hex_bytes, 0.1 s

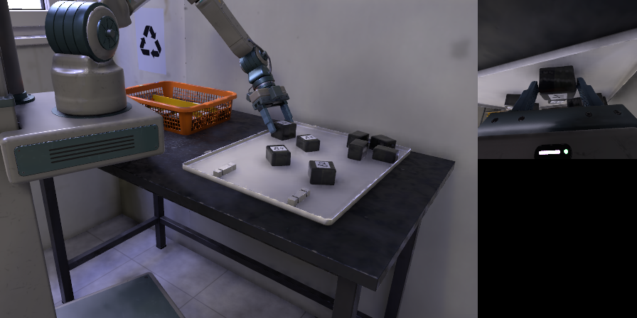R 137 342 1093, 39 77 -51, 79 0 61, 68. Base. Camera 379, 1 38 92, 100 -3 0

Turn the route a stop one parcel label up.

7DB7FA8058019FC80B5B9800800800
